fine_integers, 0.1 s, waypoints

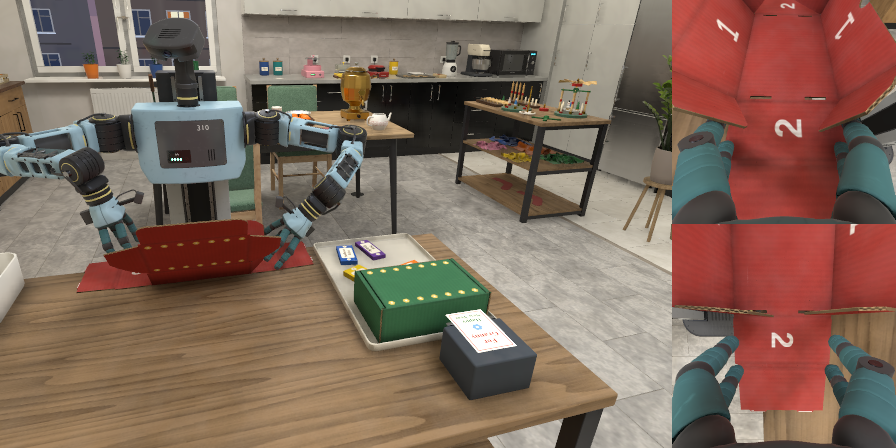R 447 -169 868, 0 27 -96, 100 1 0, 93, tips 19 -55 132, 19 55 132, -19 55 132, -19 -55 132. L 452 175 827, -1 -73 -68, -100 0 1, 112, tips 19 66 131, 19 -66 131, -19 -66 131, -19 67 131. Base. Camera 1531 31 1371, -88 27 -40, 28 96 2
44675,-16945,86756,-20616,-20876,-2893,9338,1855,-5500,13152,1857,5459,13151,-1857,5543,13160,-1857,-5534,13160,45163,17525,82657,17375,-17351,7471,11170,1864,6622,13137,1857,-6645,13093,-1857,-6628,13102,-1857,6669,13062,0,0,0

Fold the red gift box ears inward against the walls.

44576,-16600,89047,-19661,-21903,-2681,8322,1855,-4826,13068,1857,4790,13059,-1857,4845,13064,-1857,-4872,13072,45091,17475,82138,17404,-17332,7541,11170,1864,6589,13151,1857,-6627,13103,-1857,-6353,13210,-1857,6348,13114,33,-66,2
